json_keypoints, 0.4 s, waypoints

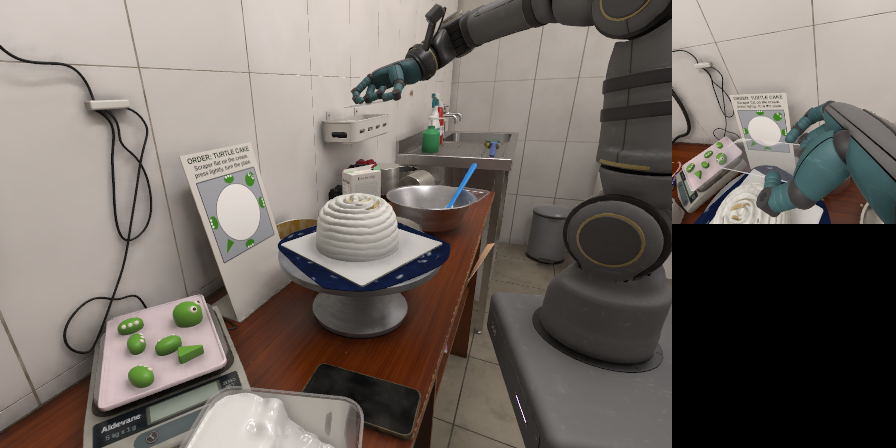R 392 -179 1163, 26 77 -59, 92 -38 -10, 23, tips 13 15 91, 14 64 92, 5 38 53. Base. Camera 325 469 1182, 20 -91 -35, -98 -20 -3
{"arm": {"points": [361.4, -270.8, 1233.6, 372.2, -170.2, 1165.5, 412.0, -186.9, 1161.0], "thumb": [12.9, 15.1, 91.0], "index": [14.0, 64.1, 91.7], "middle": [4.9, 38.0, 53.2]}, "base": [0.0, 0.0, 0.000]}

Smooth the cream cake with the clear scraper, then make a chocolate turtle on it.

{"arm": {"points": [391.2, -294.8, 1199.4, 418.2, -179.5, 1175.7, 436.5, -191.0, 1157.3], "thumb": [13.9, 22.1, 89.0], "index": [14.0, 57.1, 89.7], "middle": [4.9, 38.0, 53.3]}}
